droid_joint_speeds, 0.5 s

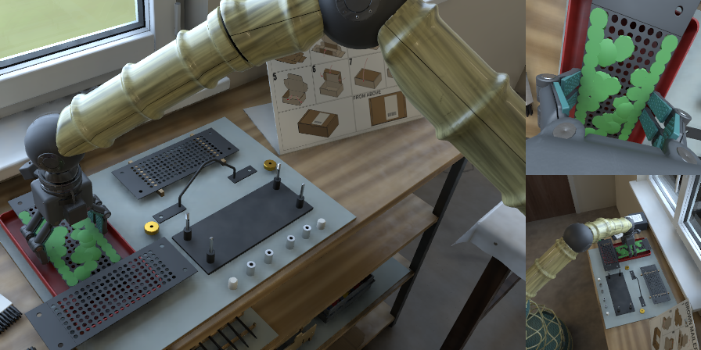R joints 123 -1 28 77 -35 -48 52, 886 14 30, 10 -2 -99, -23 -97 0, 99. Torso joints 526. Base. Camera 283 406 798, 37 -65 -66, -82 -57 9

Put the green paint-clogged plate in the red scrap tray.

[-0.06, 0.05, 0.08, -0.02, 0.06, -0.17, -0.05, 0.20, 0.002, 0.000, 0.000, 0.000]
